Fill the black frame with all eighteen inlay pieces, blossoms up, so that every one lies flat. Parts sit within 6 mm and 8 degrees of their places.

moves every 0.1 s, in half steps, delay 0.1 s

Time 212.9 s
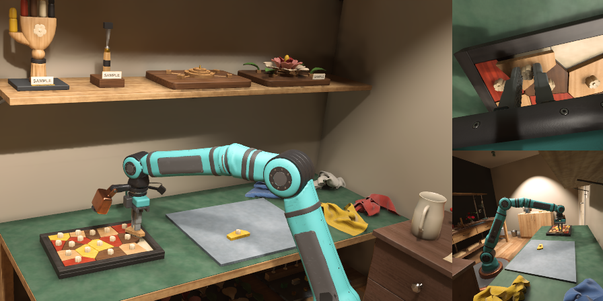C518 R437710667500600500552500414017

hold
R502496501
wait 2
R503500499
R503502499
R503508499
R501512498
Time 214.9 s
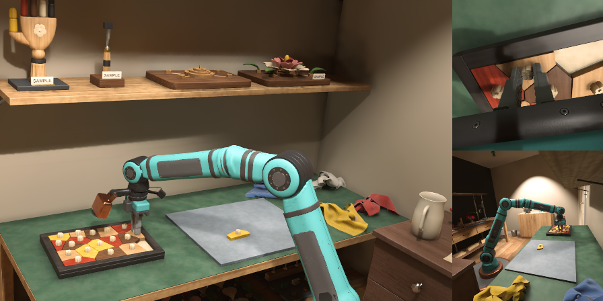C518 R437714667501600500552500414017

R503496499
hold
R503494499
R503484499
R504472500
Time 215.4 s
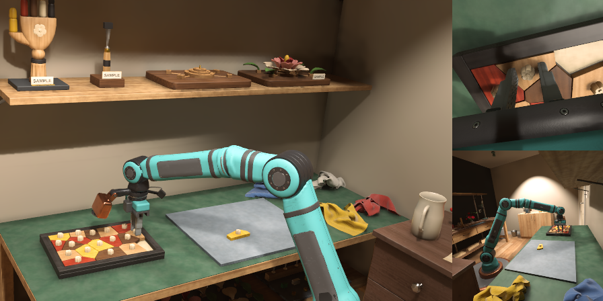C518 R437714667501600500552500414030

R513462501
R527460506499502502500
R550462511
R576466515499504502500
R603474521500506500500
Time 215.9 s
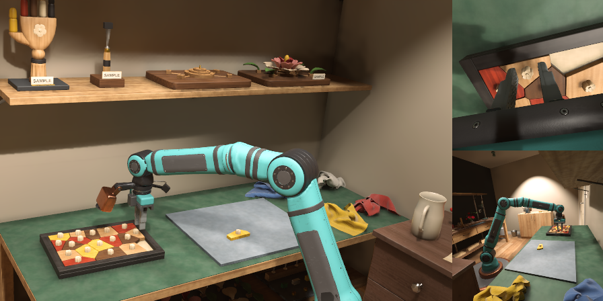C518 R442708668500600500551500414030

R623480527500508500500
R635486530500510500500
R641490531500510500500
R644492531501510498500
R644496531501510498500
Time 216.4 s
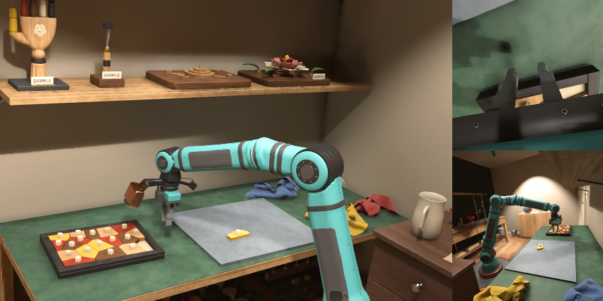C518 R466705674500600499546500411030

R643496532501510498500
R641498531500510500500
R643496532500510500500
R644498531500510500500
R644498531501508498500
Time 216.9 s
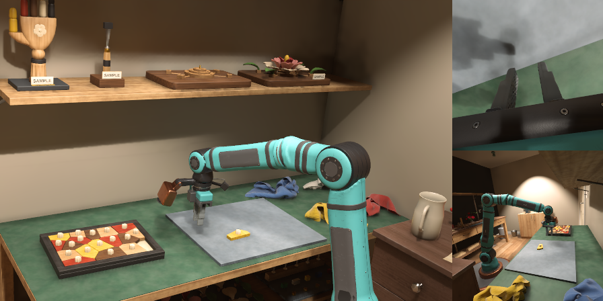C518 R493705680500600499540500408030

R640500530501508498500
R632504528501510498500
R620506525501510498500
R599508520500508500500
R576510515
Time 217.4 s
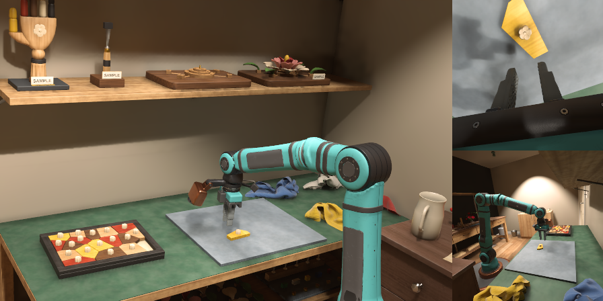C518 R519706685500600500534500406030

R553514510
R533516507
R519518503
R509518501501500498500
hold
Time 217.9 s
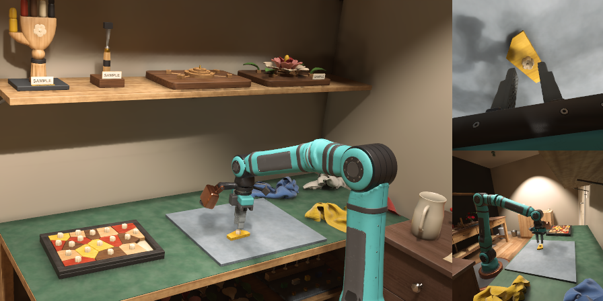C518 R528709687500600499533500405030

hold
R501500498
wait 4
R499498497
hold
hold
hold
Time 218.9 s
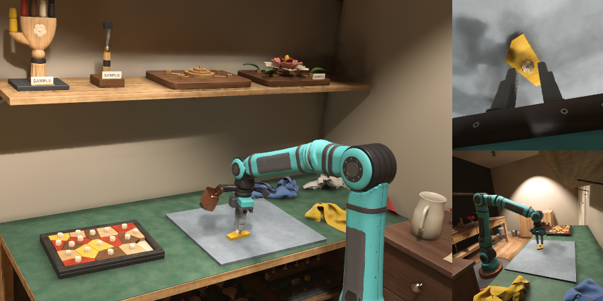C518 R528711687500600500533500406030

hold
R501508498
R501518498
R501524498
R500524500
R501518498
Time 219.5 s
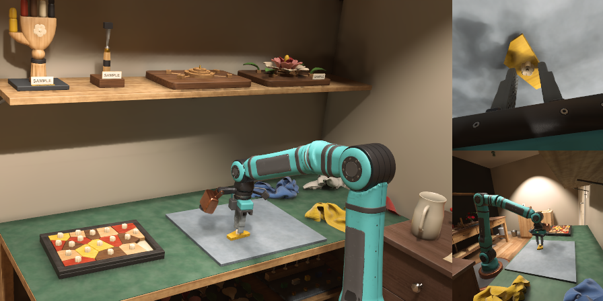C518 R528713687500600500533500405030

R501512498
hold
hold
hold
R501498498500500500470
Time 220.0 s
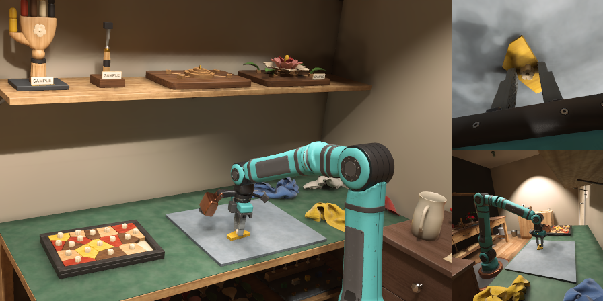C518 R528716687500600500533500405030

hold
hold
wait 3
R500486500
R498474499
R492456495500496500500
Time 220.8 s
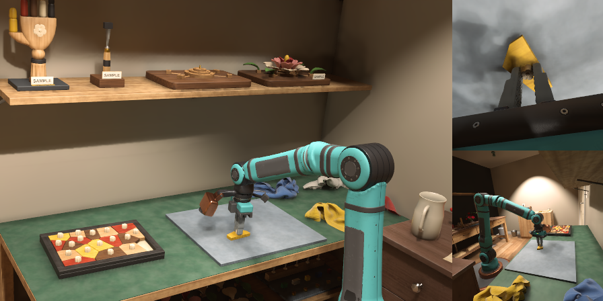C518 R528715687500600500533500405017

R481446488500488500500
R459442479500478500500
R435446468500466500500
R410456454500454500500
R394466446500444500500
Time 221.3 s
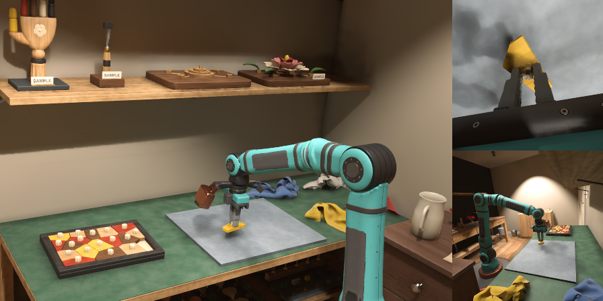C518 R521706684500600500544500410017

R384478440499438502500
R380486439499436502500
R378492438499434502500
R376496437499434502500
R376496437499434502500
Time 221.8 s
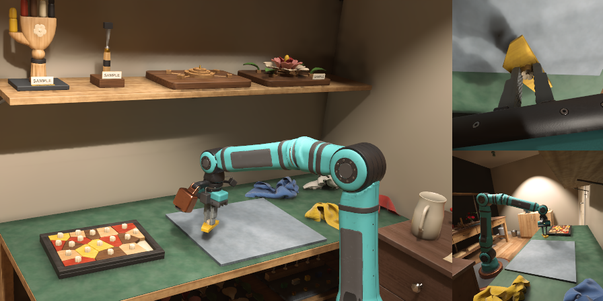C518 R498702673501600500577500436017

R376498437499436502500
R378498438500436500500
R378498438500436500500
R378500438500434500500
R380502439499434502500
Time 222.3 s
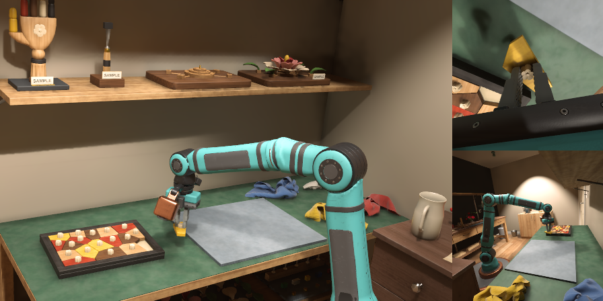C518 R474702661501600500597499476017

R386506444499440502500
R399510450499446502500
R417514459499456502500
R436518466499464502500
R457522477499476502500
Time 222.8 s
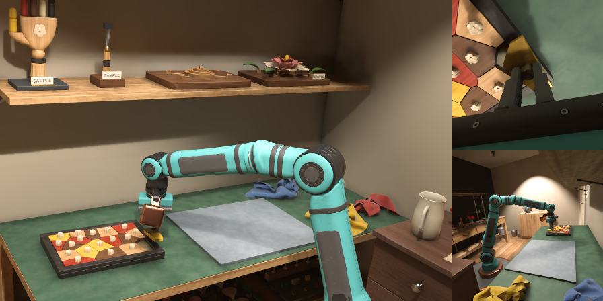C518 R453704651500600500599500514017

R474524485500484500500
R487524491
R494520494
R499512497
hold
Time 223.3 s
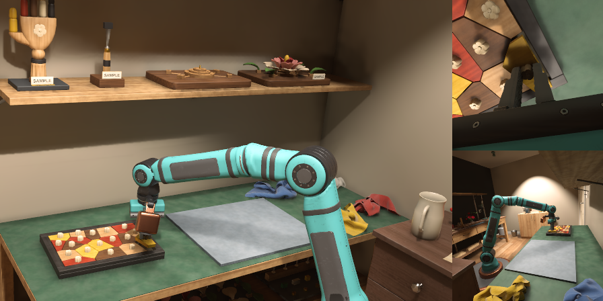C518 R448709649501600500597500523017

hold
hold
R503498499
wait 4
R504496500
hold
hold
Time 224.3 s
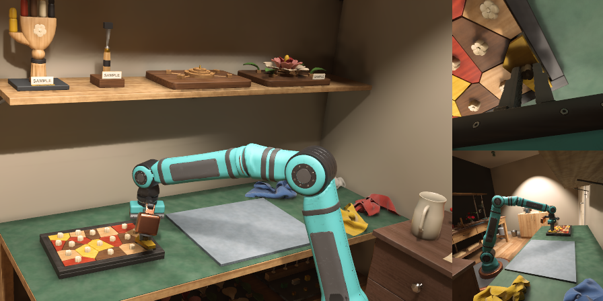C518 R448710649501600500597499523017

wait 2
R503500499
R503504499
R503510499
R502514501
R502514501
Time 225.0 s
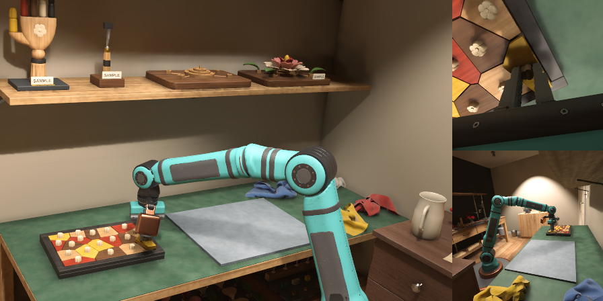C518 R448711649501600500597499523017

R500514500
R501510498
R501508498
hold
hold
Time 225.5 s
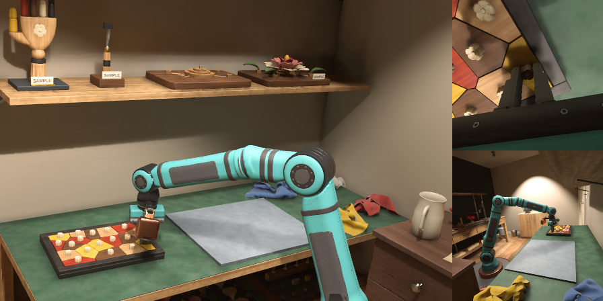C518 R448714649501600500597499523017

hold
R503498499500500500513
hold
hold
hold
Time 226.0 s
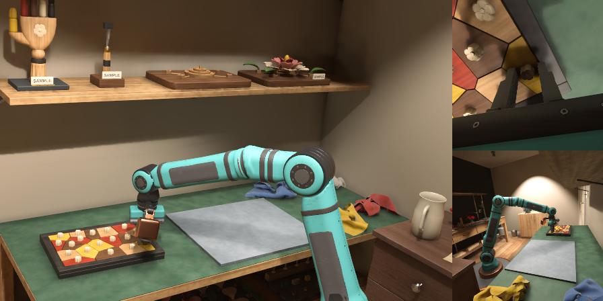C518 R448714649501600500597499523030

R503490499
R503476499
R506456499
R509432497
R517414492500500500540
R526398486
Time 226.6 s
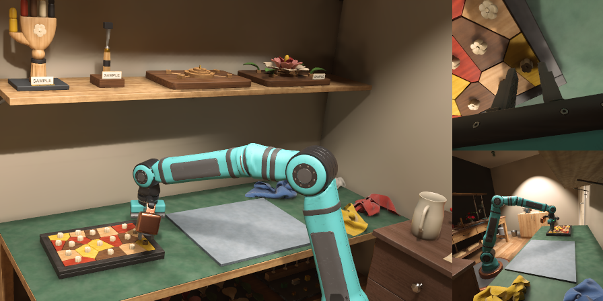C518 R449708649501600500597499523030

R536394480
R544394476
R548402474
R551410473
R548422474
